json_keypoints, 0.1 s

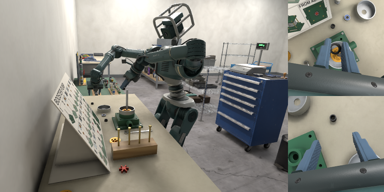R 542 -256 122, -4 -58 -81, -100 7 1, 62. L 441 98 252, 39 -45 -81, -76 -65 0, 20. Base. Camera 819 1100 523, -44 -85 -29, -89 45 4
{"right": {"points": [547.2, -185.5, 218.7, 582.8, -258.4, 121.2, 501.0, -253.0, 121.8]}, "left": {"points": [394.6, 151.7, 348.6, 425.7, 85.0, 251.7, 456.1, 111.2, 251.7]}, "base": [0.0, 0.0, 0.000]}

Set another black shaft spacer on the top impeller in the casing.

{"right": {"points": [543.0, -233.4, 204.7, 597.8, -293.2, 107.2, 517.8, -311.3, 107.8]}, "left": {"points": [372.5, 142.0, 355.6, 406.9, 79.3, 258.7, 422.9, 91.3, 258.7]}, "base": [-0.1, 0.0, 0.000]}
